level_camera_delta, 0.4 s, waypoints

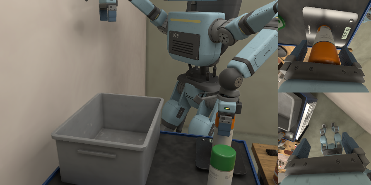R -154 56 1237, 0 100 0, -50 0 87, 94. L 306 399 769, 0 100 0, 31 0 95, 94. Camera 546, 0 34 94, 100 -1 0

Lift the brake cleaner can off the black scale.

R499500500 L500499500500500500494
